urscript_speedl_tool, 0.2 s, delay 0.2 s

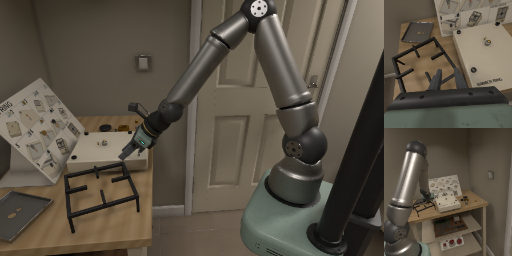R -208 454 699, -69 72 1, 2 0 100, 30. Base. Camera 582, 2 45 89, 100 -4 0

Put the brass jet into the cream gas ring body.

speedl(in_tool([0.074, 0.205, 0.048, -0.71, -0.08, 0.78]), a=5)
rq_move(186)
set_base([0.000, 0.000, 0.00])
